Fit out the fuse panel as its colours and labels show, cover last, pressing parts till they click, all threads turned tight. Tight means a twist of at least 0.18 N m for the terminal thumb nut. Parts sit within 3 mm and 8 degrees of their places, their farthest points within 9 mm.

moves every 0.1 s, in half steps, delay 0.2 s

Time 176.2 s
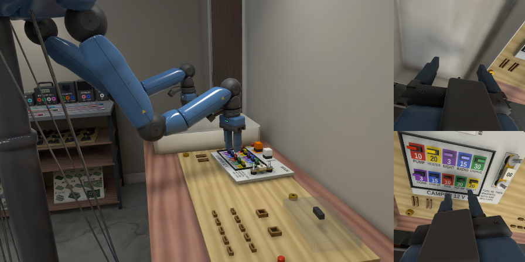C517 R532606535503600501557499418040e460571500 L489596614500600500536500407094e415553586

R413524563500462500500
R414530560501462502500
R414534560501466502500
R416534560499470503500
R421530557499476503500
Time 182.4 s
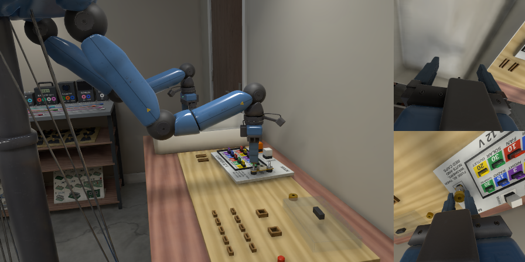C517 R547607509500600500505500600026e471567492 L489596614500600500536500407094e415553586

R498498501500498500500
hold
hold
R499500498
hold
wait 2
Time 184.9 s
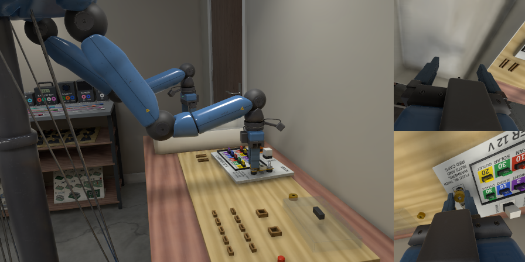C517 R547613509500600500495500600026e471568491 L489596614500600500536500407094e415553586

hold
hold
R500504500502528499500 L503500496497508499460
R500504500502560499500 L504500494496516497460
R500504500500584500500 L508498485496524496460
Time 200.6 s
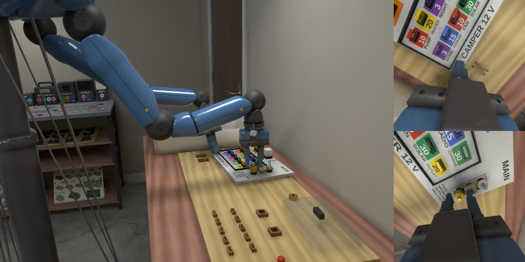C517 R547613509500600500599499510034e471567491 L516619562522593470418500443000e427545571

R503502501500392500500
R504502500500390500500
R504502500500390500500
R504504500500406500500
R503504501498424501500
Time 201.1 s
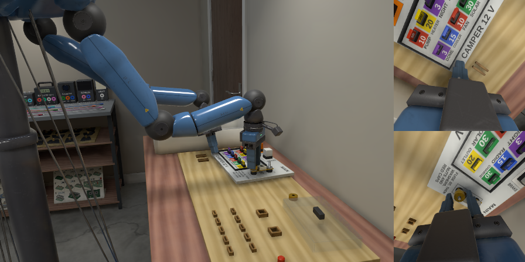C517 R547613509501600500541500591034e471567491 L516619562522593470418500443000e427545571

R503504501498454501500
R505502502501484502500
hold
R504502500500500500500
R503504501
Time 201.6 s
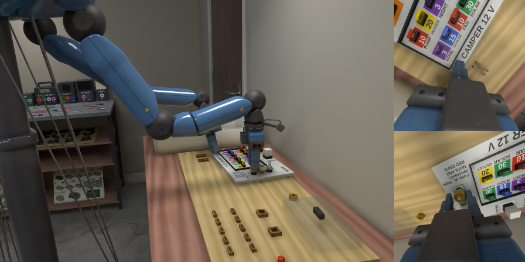C517 R547613509500600500495500600034e471567491 L516619562522593470418500443000e427545571

R503504501500500500466
hold
hold
hold
hold
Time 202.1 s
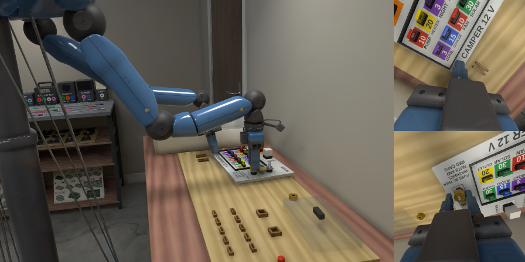C517 R547613509500600500495500600034e471567491 L516619562522593470418500443000e427545571

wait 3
R504502503500502500500
R504502503500522500500
R504502503501550502500
R503502501501578502500
R504502500500598500500
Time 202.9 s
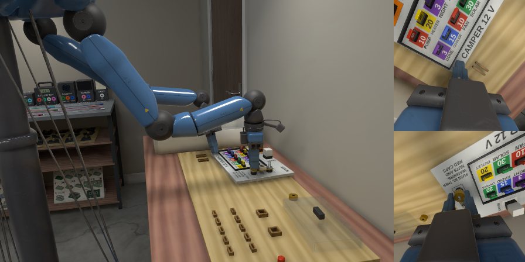C517 R547613509501600500502500600026e471568491 L516619562522593470418500443000e427545571

R504502503500608500500
R504502503500610500500
R504502503501610502500
R504502503501610502500
R504502503500610500500
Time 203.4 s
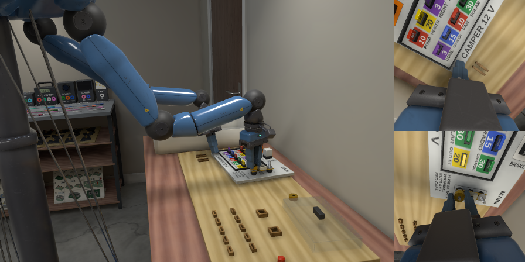C517 R547613509500600500586500552026e471567491 L516619562522593470418500443000e427545571

R505502502500610500500
R505502502501610502500
R505502502500610500500
R505502502500610500500
R505502502500610500500
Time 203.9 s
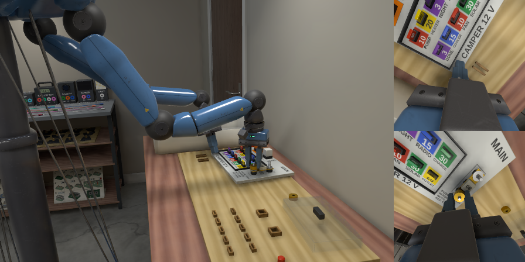C517 R547613509500600500588500452026e471567491 L516619562522593470418500443000e427544571

R505502502500610500500
R505502502502610499500
R505502502500610500500
R505502502500610500500
R505502502500610500500
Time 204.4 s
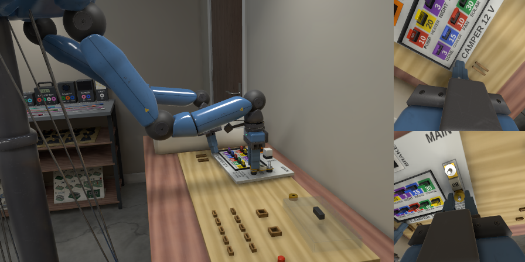C517 R547613509500600500502500400026e471567491 L516619562522593470418500443000e427545571

R505502502500610500500
R505502502500610500500
R505502502500610500500
R505502502500610500500
R505502502500610500500
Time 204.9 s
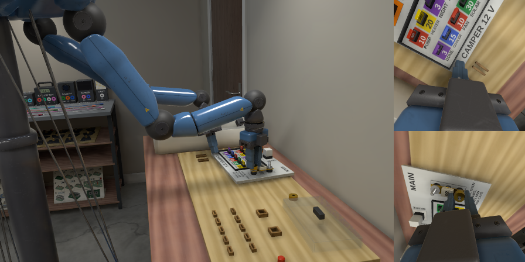C517 R547613509500600500415500448026e471567492 L516619562522593470418500443000e427545571

R505502502500610500500
R504502500500608500500
R504502500500610500500
R505502502500610500500
R504502503500596500500
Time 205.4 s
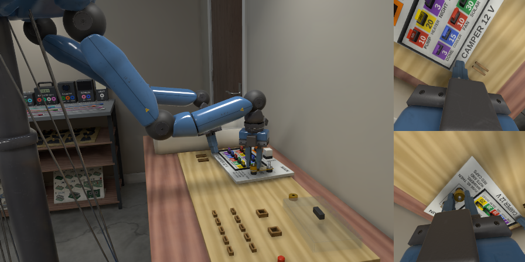C517 R547613509500600500407500537026e471567491 L516619562522593470418500443000e427545571

R504502503500576500500
R504502503500546500500
hold
hold
R504502500500500500510
